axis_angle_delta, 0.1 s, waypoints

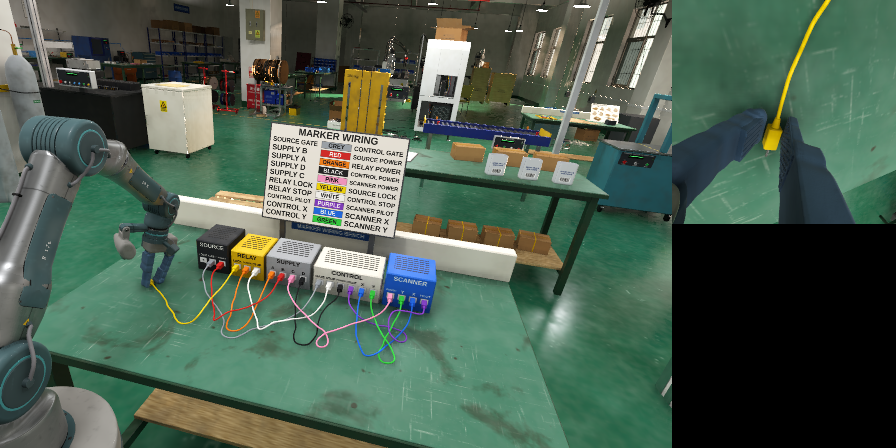R 541 -3 814, -21 18 -96, -73 62 28, 21. Base. Camera -406 -516 1481, 91 -3 -41, 0 -100 8

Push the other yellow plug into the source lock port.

position: 0.0 0.0 0.1; rotation: -0.32 -0.95 0.05 0.1; gripper: 0.0
base: 0.0 0.1 0.0
